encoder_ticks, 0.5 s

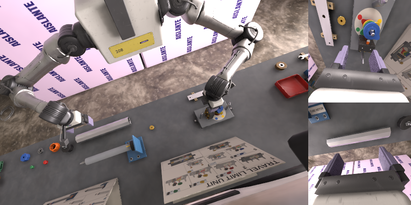R joints 5 76 -12 138 -104 96 -131, 316 -371 223, 0 0 -100, 0 -100 0, 94. L joints 36 55 -53 123 61 -96 146, 397 271 129, 0 0 -100, 100 0 0, 57. Torso joints 446. Base. Camera 659 24 851, -46 -3 -89, 28 94 -18
2108,2910,1911,3613,860,3141,557,94,2457,2673,1442,3442,2737,959,3712,57,446,0,0,2048

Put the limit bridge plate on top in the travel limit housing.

2108,2910,1911,3613,860,3142,557,94,2294,2793,1421,3548,2643,1089,3752,41,446,0,0,2048
